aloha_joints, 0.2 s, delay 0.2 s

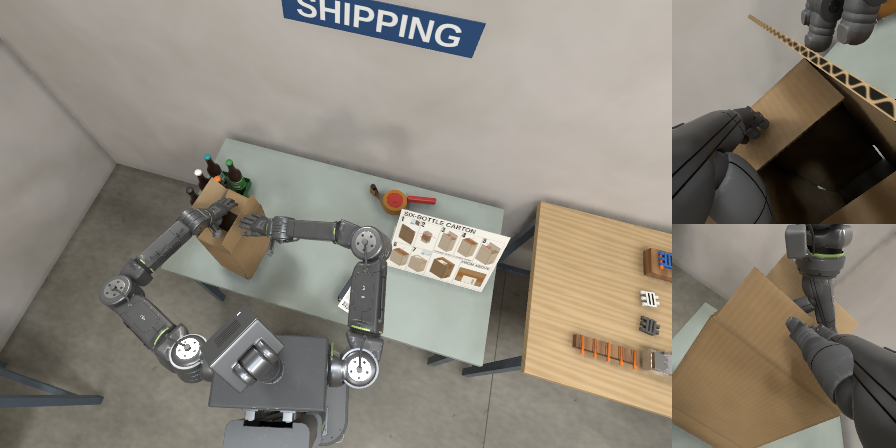R joints 104 10 -115 93 -97 29 -151, 497 123 1109, 3 5 -100, 46 89 6, 25, tips 47 87 63, 23 120 81, 4 129 85, -15 122 82, -33 103 71. L joints 68 60 -78 96 69 -48 16, 576 272 1054, 0 0 -100, -92 39 0, 81, tips 9 31 89, 17 -110 90, 2 -109 91, -11 -111 88, -26 -105 69. Torso joints 866. Base. Camera -2 -153 2370, 40 1 -91, 4 -100 0
[1.194, 1.054, -1.363, 1.673, 1.208, -0.838, 0.282, 1.00, 0.009, 0.031, 0.089, 0.017, -0.110, 0.090, 0.002, -0.109, 0.091, -0.011, -0.111, 0.088, -0.026, -0.105, 0.069, 1.810, 0.174, -2.010, 1.627, -1.687, 0.508, -2.636, 0.31, 0.047, 0.087, 0.063, 0.023, 0.120, 0.081, 0.004, 0.129, 0.085, -0.015, 0.122, 0.082, -0.033, 0.103, 0.071, 0.866, 0.000, 0.000, 0.000]

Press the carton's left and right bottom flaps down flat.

[1.188, 1.054, -1.364, 1.672, 1.203, -0.828, 0.286, 1.00, 0.015, 0.031, 0.089, 0.018, -0.110, 0.089, 0.004, -0.108, 0.092, -0.011, -0.111, 0.088, -0.026, -0.106, 0.069, 1.766, 0.113, -2.012, 1.541, -1.674, 0.505, -2.665, 0.31, 0.047, 0.087, 0.063, 0.023, 0.120, 0.081, 0.003, 0.129, 0.086, -0.014, 0.121, 0.082, -0.033, 0.103, 0.071, 0.866, 0.000, 0.000, 0.000]
